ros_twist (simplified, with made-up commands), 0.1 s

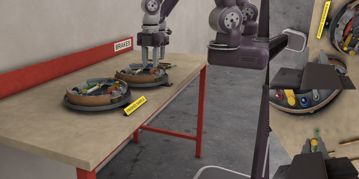R 474 -48 940, 1 -1 -100, 100 1 1, 23. L 292 384 1014, 1 0 -100, 99 13 1, 32. Base. Camera -231 1315 1269, 51 -80 -32, -84 -54 -2

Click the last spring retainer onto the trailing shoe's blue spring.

right_twist: {linear: {x: -0.013, y: 0.246, z: 0.031}, angular: {x: 0.02, y: -0.01, z: -0.04}}
right_gripper: {position: 0.000}
left_twist: {linear: {x: 0.000, y: 0.000, z: 0.000}, angular: {x: 0.00, y: 0.00, z: 0.00}}
left_gripper: {position: 0.032}
cmd_vel: {linear: {x: 0.000, y: 0.000}, angular: {z: 0.00}}
